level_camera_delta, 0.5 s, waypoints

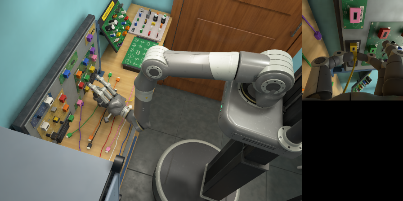R -167 1037 726, -86 -11 49, 12 -99 -1, 6, tips 0 -9 157, 30 90 178, 0 20 159, -30 90 178. Base. Camera 1946, 10 83 56, 99 -11 0

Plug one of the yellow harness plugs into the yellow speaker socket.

R493500503498502491494t500508495i500503499m500486494r500502499 B500500500
